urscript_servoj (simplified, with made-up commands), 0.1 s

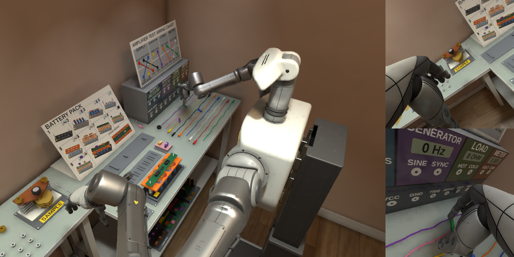R joints 42 77 -67 98 37 -58 107, 657 -546 84, 12 9 -99, 63 -77 1, 27, tips 14 20 134, 17 81 135, 7 47 80, -11 43 71. L joints -15 97 6 144 53 -58 64, 464 400 248, 0 0 -100, -100 0 0, 104, tips 9 10 133, 25 -112 135, 7 -113 135, -11 -113 131. Torso joints 753. Base. Camera -19 739 1013, 33 -71 -62, -89 -46 5
right: servoj([0.7409, 1.3513, -1.1769, 1.7084, 0.6391, -1.0144, 1.8599])
right: rq_move(188)
right: set_thumb([0.014, 0.020, 0.134])
right: set_index([0.017, 0.081, 0.135])
right: set_middle([0.007, 0.047, 0.080])
right: set_ring([-0.011, 0.043, 0.071])
left: servoj([-0.2704, 1.6996, 0.1025, 2.5153, 0.9313, -1.0098, 1.1203])
left: rq_move(0)
left: set_thumb([0.009, 0.010, 0.133])
left: set_index([0.025, -0.112, 0.135])
left: set_middle([0.007, -0.113, 0.135])
left: set_ring([-0.011, -0.113, 0.131])
set_torso([0.753])
set_base([0.000, 0.000, 0.0000])

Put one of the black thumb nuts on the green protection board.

right: servoj([0.7719, 1.3273, -1.2027, 1.5405, 0.6968, -0.9396, 1.8302])
right: set_thumb([0.013, 0.021, 0.134])
left: servoj([-0.2746, 1.6999, 0.1161, 2.5157, 0.9418, -1.0143, 1.1161])
set_torso([0.751])
set_base([0.000, 0.000, 0.0004])
